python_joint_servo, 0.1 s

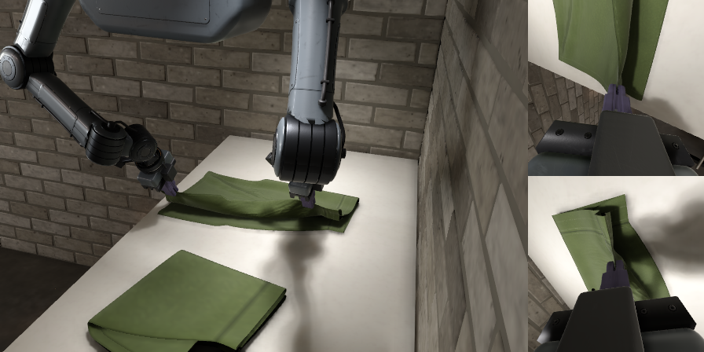R joints -38 12 -21 113 21 -45 94, 269 -188 72, 48 0 -88, -88 0 -48, 2. L joints -2 41 -98 109 72 -46 -57, 166 162 71, 56 0 -83, -83 -1 -56, 2. Torso joints 786. Base. Camera -781 -510 658, 83 36 -43, 41 -91 3
right.servo_j([-0.664, 0.205, -0.367, 1.973, 0.361, -0.783, 1.641])
right.gripper.move(0.002)
left.servo_j([-0.041, 0.708, -1.710, 1.908, 1.257, -0.808, -1.002])
left.gripper.move(0.002)
torso.move(0.786)
base.move(0.000, 0.000, 0.000)

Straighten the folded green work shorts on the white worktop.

right.servo_j([-0.705, 0.217, -0.381, 1.938, 0.378, -0.613, 1.655])
right.gripper.move(0.000)
left.servo_j([-0.105, 0.671, -1.685, 1.838, 1.306, -0.699, -1.031])
left.gripper.move(0.000)
